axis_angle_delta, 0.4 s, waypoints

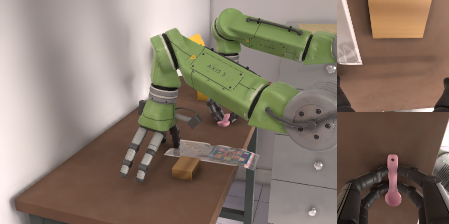R 656 -61 794, -1 2 -100, -92 -40 0, 13, tips 18 -14 146, 18 15 145, -18 16 146, -18 -16 146. L 643 264 788, 14 13 -98, -33 94 8, 126, tips 18 101 127, 18 -101 129, -18 -101 129, -18 100 130. Base. Camera 138 773 1175, 62 -70 -35, -76 -65 -3

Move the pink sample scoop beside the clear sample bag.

right position: 0.0 0.0 0.8; rotation: 0.54 0.64 0.55 0.5; gripper: 0.0; thumb: 0.0 0.2 -0.1; index: 0.0 -0.4 -0.1; middle: 0.0 -0.6 -0.2; ring: 0.0 0.6 -0.2
left position: 0.0 0.1 -0.2; rotation: 0.85 0.53 -0.03 0.7; thumb: 0.0 0.1 -0.1; index: 0.0 -0.1 -0.1; middle: 0.0 -0.1 -0.1; ring: 0.0 0.2 -0.2
base: 0.0 0.0 0.0
